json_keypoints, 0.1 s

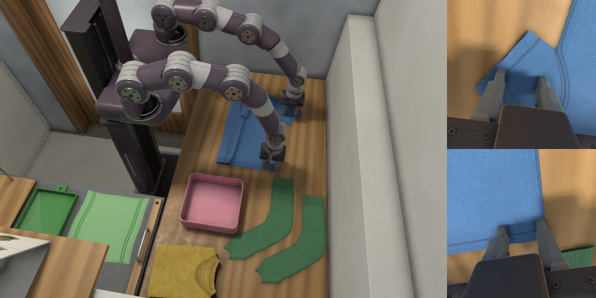R 523 -153 815, 1 0 -100, 100 1 1, 38. L 583 141 815, 0 0 -100, -100 0 0, 42. Base. Camera 464 -864 1957, -10 55 -83, 98 17 -1
{"right": {"points": [522.2, -153.3, 934.8, 494.0, -153.4, 814.7, 551.9, -152.7, 815.0]}, "left": {"points": [583.0, 141.4, 934.5, 552.4, 140.7, 814.4, 614.5, 141.0, 814.6]}, "base": [0.0, 0.0, 0.000]}

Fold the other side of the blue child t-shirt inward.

{"right": {"points": [521.9, -153.5, 932.7, 494.0, -153.6, 812.4, 551.9, -152.9, 812.9]}, "left": {"points": [582.4, 141.5, 932.2, 551.5, 140.9, 812.1, 614.0, 141.2, 812.3]}, "base": [0.1, 0.0, 0.000]}
